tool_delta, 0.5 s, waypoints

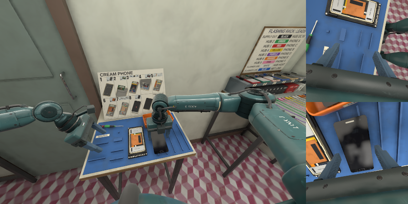R 28 442 322, 0 100 0, 98 0 18, 80. L -224 387 265, 48 87 10, 20 0 -98, 80. Base. Camera 477, 0 58 82, 100 0 0

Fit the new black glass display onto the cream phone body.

R500500516501500501500 L500500500500500500500
